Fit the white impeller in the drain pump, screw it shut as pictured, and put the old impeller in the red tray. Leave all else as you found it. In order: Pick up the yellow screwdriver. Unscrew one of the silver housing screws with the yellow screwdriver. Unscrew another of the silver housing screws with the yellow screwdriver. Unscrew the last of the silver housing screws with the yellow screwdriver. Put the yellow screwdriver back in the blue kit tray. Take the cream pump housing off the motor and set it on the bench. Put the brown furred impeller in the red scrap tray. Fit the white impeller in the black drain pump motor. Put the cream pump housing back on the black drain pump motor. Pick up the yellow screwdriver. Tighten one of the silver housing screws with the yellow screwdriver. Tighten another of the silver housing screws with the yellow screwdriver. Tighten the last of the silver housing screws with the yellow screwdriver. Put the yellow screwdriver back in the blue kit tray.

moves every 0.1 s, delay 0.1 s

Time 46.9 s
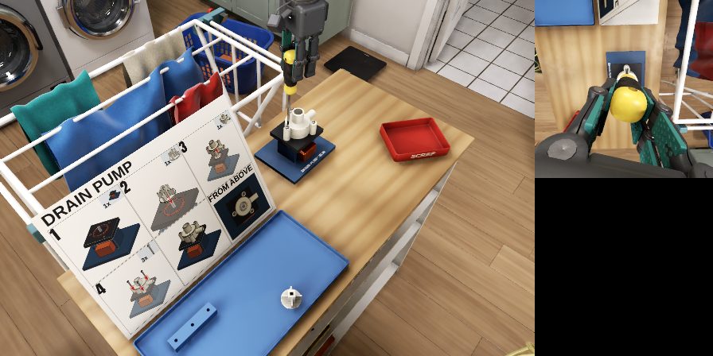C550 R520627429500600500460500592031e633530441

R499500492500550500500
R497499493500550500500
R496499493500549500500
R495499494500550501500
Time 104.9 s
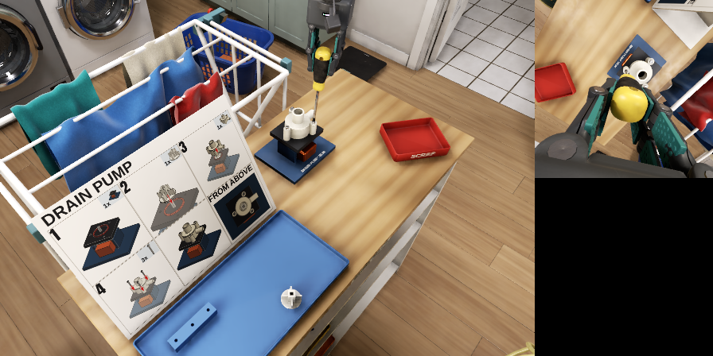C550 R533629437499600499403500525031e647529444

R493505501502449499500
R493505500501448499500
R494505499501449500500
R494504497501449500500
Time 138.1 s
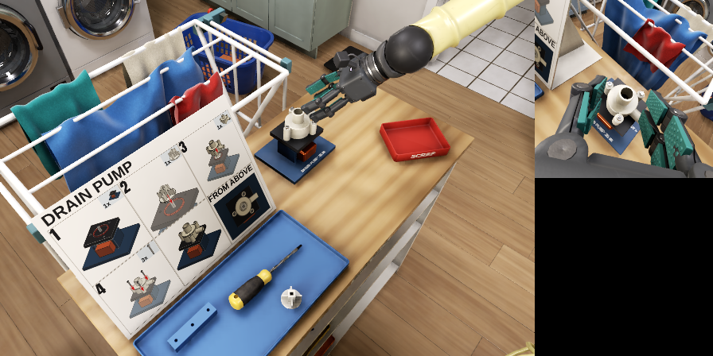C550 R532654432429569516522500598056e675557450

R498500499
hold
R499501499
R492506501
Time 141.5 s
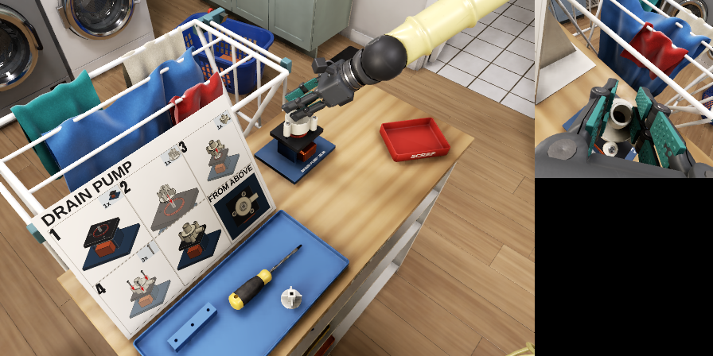C550 R520660435428568516522500598027e664562450

R500500500
hold
R500500500
hold
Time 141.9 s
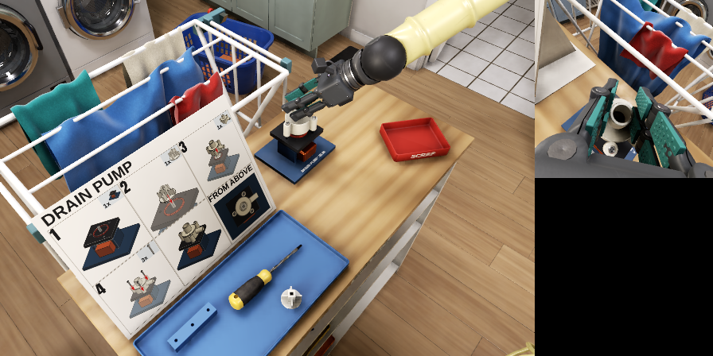C550 R520660435428568516522500598027e664562450

hold
hold
hold
R499488499
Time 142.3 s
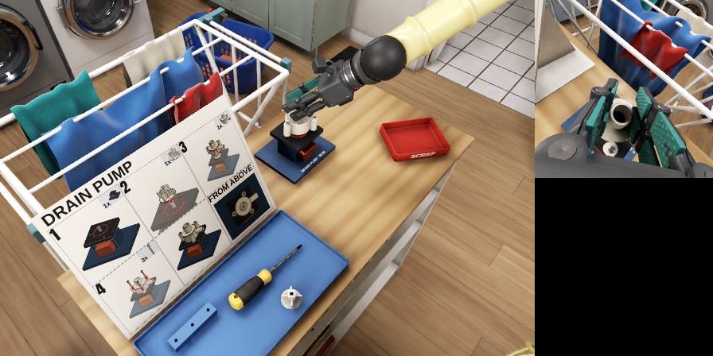C550 R520660435428568516522500598027e664562450

R501477498e506489499
R509471489
R518472477
R525482468
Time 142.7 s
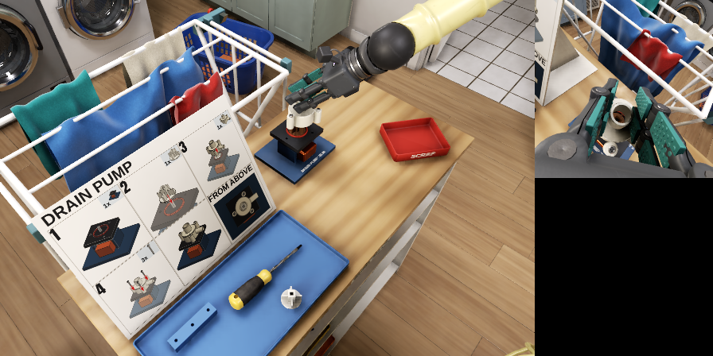C550 R523650432428568516522500598027e667558450

R530495462
R531507461
R530515462
R529521463
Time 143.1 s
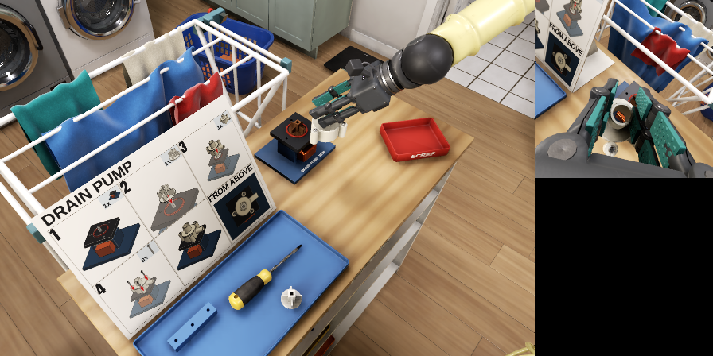C550 R536649416429568517522499598027e677559450

R528526464
R525532468
R522536473
R517537478
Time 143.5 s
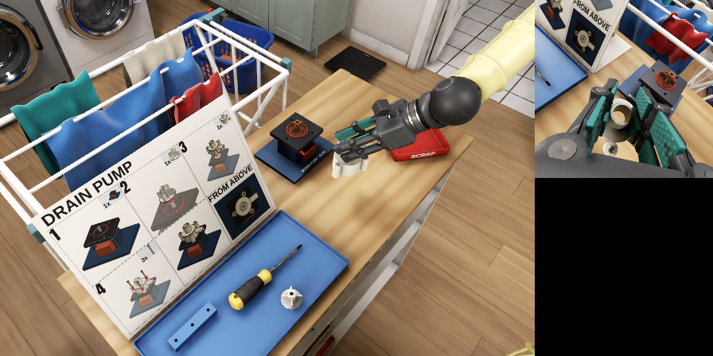C550 R548662402429568516522500598027e681569449

R512535485
R506531492
R503527496
R501521498
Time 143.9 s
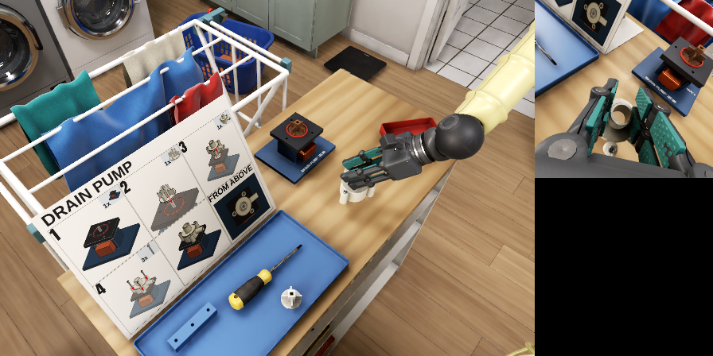C550 R552677396428568516522500598027e679578449

R500517500
R500514500
R500511499500500500528
R500506499
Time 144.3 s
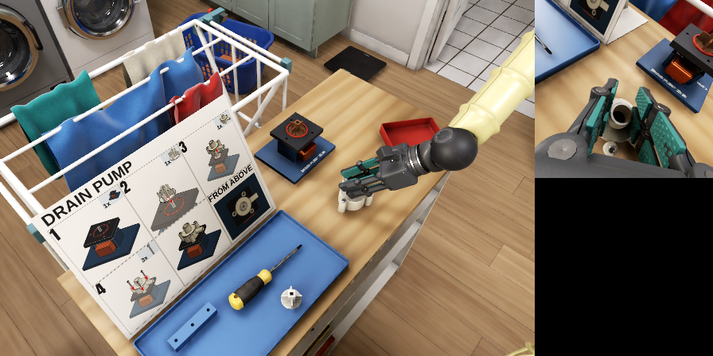C550 R553684396428568516522500598027e677583449

Re502503499
hold
hold
hold
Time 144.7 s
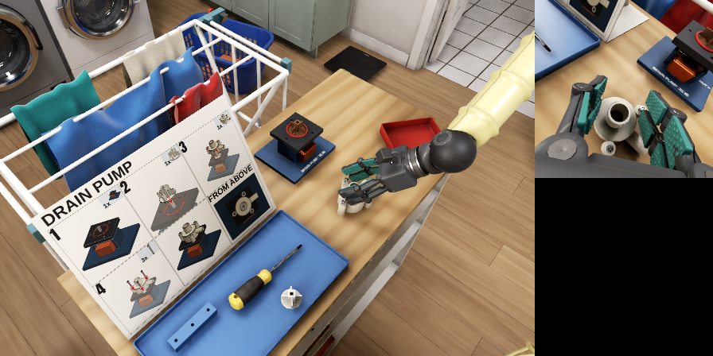C550 R553685396429568516522500598055e677584449

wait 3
R500499499
R500498499
hold
hold
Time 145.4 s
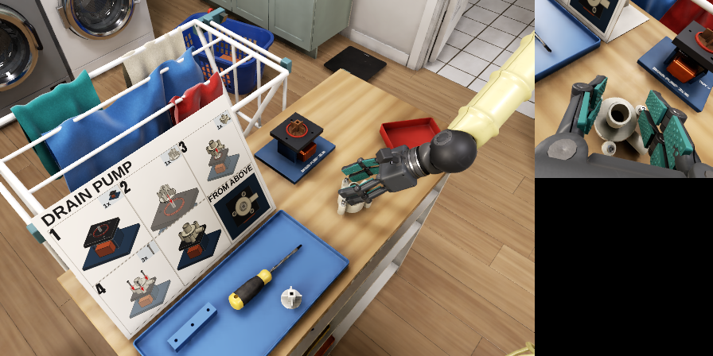C550 R553685396429568516522500598055e677584449

hold
R507489498
R512477498500501500505
R507470505500506500500
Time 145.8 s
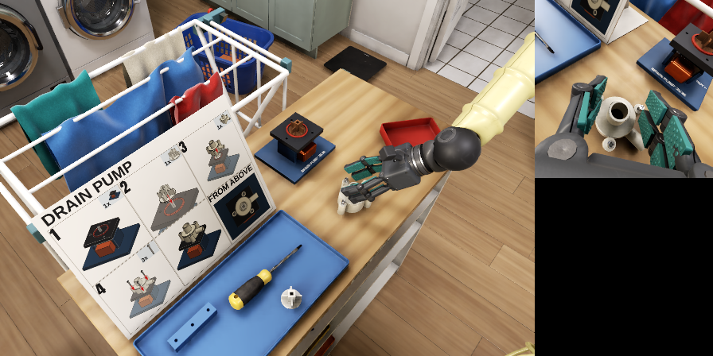C550 R555682396429568516522500597055e678583449

R496469515500511499500
R482475525500514499500
R470482533500515499500
R466485537500516499500
